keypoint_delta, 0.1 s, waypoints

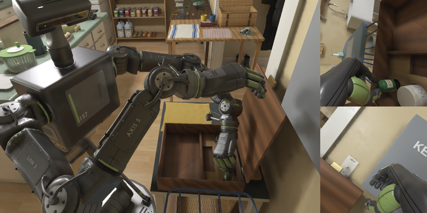R 193 311 441, 67 74 11, 73 -68 11, 31, tips 15 24 124, 21 70 125, 4 70 125, -12 71 122, -28 73 109. L 216 670 491, 35 86 -37, 72 1 70, 5, tips 15 -32 124, 16 -59 126, 7 -45 63, -11 -42 56, -22 -42 51. Base. Camera 761, -3 60 80, 100 5 0

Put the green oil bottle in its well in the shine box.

R500499500503497502496503501t501501500i500501500m500501500r500500500l500500500 L498499500498500497506500504t501482495i503518494m500500500r500500500l500500500 B500500500
